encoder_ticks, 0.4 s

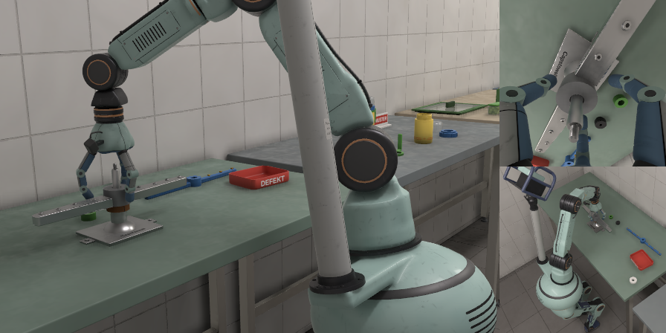R joints -31 18 96 -6 57 33, 415 249 88, 1 1 -100, 100 1 1, 85, tips 0 -50 146, 44 25 146, -44 25 147. Torso joints 190. Base. Camera -616 960 415, 65 -72 -22, -74 -67 -2
1696,2248,3136,1976,2701,2427,85,0,-50,146,44,25,146,-44,25,147,190,0,0,2048

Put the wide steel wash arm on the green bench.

1696,2247,3136,1976,2702,2427,72,0,-42,146,37,21,147,-38,22,147,190,0,0,2048
